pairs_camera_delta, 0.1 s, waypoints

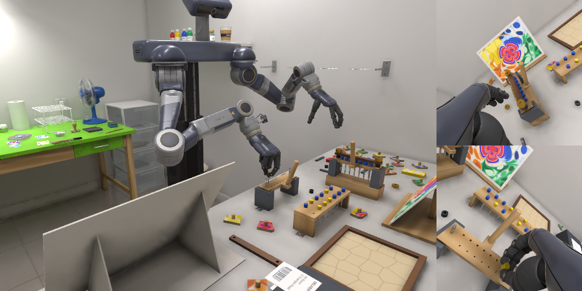R 179 96 1010, 1 96 29, 73 20 -66, 2, tips 15 38 124, 24 57 125, 6 54 125, -10 43 56, -22 42 51. L 432 -92 1169, 0 96 29, -71 -20 67, 96, tips 15 12 123, 21 -106 124, 4 -106 125, -13 -107 122, -28 -104 102. Base. Camera 509, -1 -96 -29

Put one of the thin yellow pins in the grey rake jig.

R: position x=+0 y=+19 z=+8 rotation rx=+0.0 ry=+0.0 rz=-0.1 grip=-2 thumb thumb_x=+2 thumb_y=+6 thumb_z=-2 index index_x=-1 index_y=-6 index_z=-2 middle middle_x=-1 middle_y=-1 middle_z=+0 ring ring_x=+0 ring_y=+0 ring_z=+0 little little_x=+1 little_y=-1 little_z=+1 | L: position x=+0 y=+0 z=+0 rotation rx=-0.3 ry=+0.6 rz=-0.3 | base forward=+0 left=+0 turn_left=+0.0
